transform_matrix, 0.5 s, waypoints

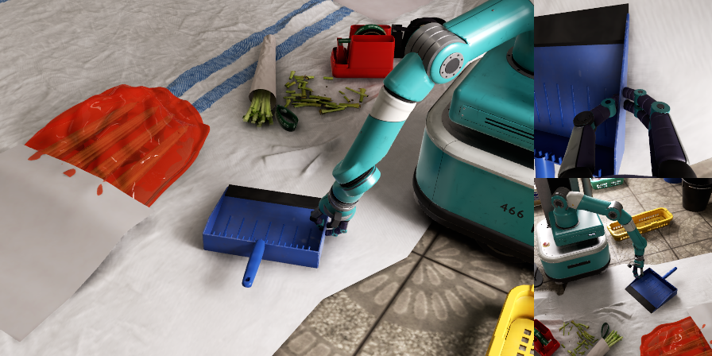R 333 342 31, 32 -17 -93, -88 -42 -22, 0, tips 0 -7 121, 10 5 122, -10 5 122. Camera -183 1380 1151, 41 -64 -65, -84 -55 1
matrix: 0.353 -0.880 0.317 0.333 -0.892 -0.419 -0.171 0.342 0.284 -0.223 -0.933 0.031; gripper: 0.000; thumb: 0.000 -0.007 0.121; index: 0.010 0.005 0.122; middle: -0.010 0.005 0.122

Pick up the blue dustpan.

matrix: 0.633 -0.702 0.326 0.344 -0.686 -0.704 -0.183 0.309 0.358 -0.108 -0.927 0.031; thumb: 0.000 0.021 0.101; index: 0.010 -0.017 0.110; middle: -0.010 -0.017 0.109
